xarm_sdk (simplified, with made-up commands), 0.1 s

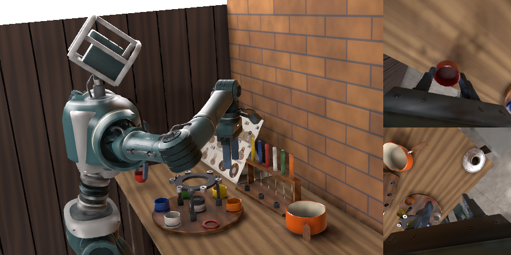R 338 -336 330, -1 0 -100, -64 -77 1, 71. L 219 404 61, -13 -4 -99, 34 -94 -1, 56. Base. Camera -188 -1543 803, 31 91 -27, 94 -34 -8
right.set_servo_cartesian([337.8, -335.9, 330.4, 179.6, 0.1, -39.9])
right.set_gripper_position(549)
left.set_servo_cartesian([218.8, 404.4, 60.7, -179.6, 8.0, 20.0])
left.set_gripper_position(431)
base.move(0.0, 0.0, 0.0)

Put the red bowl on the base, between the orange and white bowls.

right.set_servo_cartesian([337.8, -336.2, 330.5, 179.6, 0.1, -39.9])
left.set_servo_cartesian([226.7, 373.7, 99.7, -179.7, 7.9, 15.8])
left.set_gripper_position(354)
base.move(-0.2, 0.2, 0.0)
